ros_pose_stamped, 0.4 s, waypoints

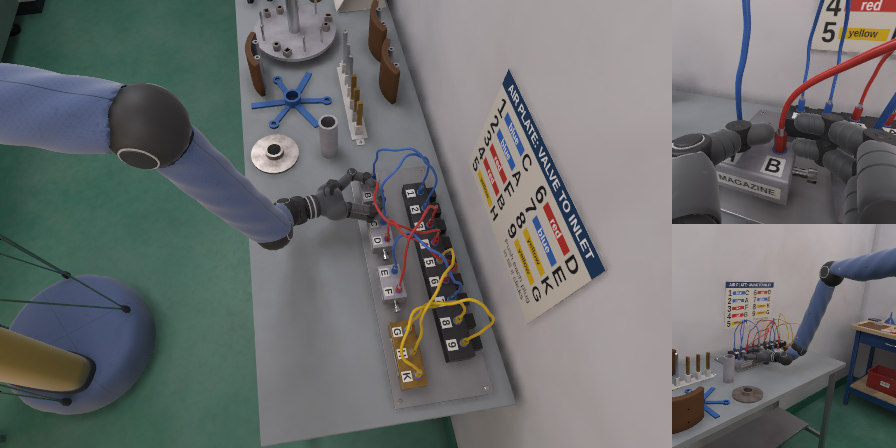R 383 -1140 70, 49 -86 -15, -87 -49 0, 19, tips 0 -22 160, 15 20 160, -15 20 160. Base. Camera -246 -1127 1041, 46 8 -88, 14 -99 -1
pose: {position: {x: 0.3826, y: -1.1402, z: 0.0705}, orientation: {x: 0.654, y: -0.380, z: 0.564, w: 0.331}}
gripper: {position: 0.0192}
thumb: {thumb_x: 0.0000, thumb_y: -0.0219, thumb_z: 0.1597}
index: {index_x: 0.0152, index_y: 0.0201, index_z: 0.1597}
middle: {middle_x: -0.0152, middle_y: 0.0195, middle_z: 0.1596}
base: {forward: 0.0000, left: 0.0000, turn_left: 0.000}

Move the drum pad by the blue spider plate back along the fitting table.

pose: {position: {x: 0.3451, y: -1.0743, z: 0.0927}, orientation: {x: 0.700, y: -0.406, z: 0.507, w: 0.297}}
gripper: {position: 0.0206}
thumb: {thumb_x: 0.0000, thumb_y: -0.0219, thumb_z: 0.1587}
index: {index_x: 0.0152, index_y: 0.0212, index_z: 0.1604}
middle: {middle_x: -0.0152, middle_y: 0.0209, middle_z: 0.1596}
base: {forward: 0.0001, left: -0.0001, turn_left: 0.000}
